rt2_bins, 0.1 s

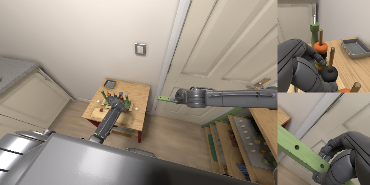R 459 -154 1097, 0 0 -100, 100 -2 0, 23, tips 11 21 104, 20 57 105, 5 57 105, -8 36 47, -18 35 43. L 495 297 932, 68 0 -73, 0 -100 -1, 23, tips 13 -15 105, 13 -64 106, 5 -37 61, -8 -34 54, -18 -34 48. Base. Head 12 54. Camera 125 15 1581, 57 12 -81, 21 -98 0

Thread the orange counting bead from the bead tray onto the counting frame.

0 128 128 128 128 128 128 228 128 128 128 128 128 128 128 128 128 128 128 128 128 128 128 116 129 127 128 128 128 183 128 128 128 128 128 128 128 128 128 128 128 128 128 128 129 128 128 128 128 128
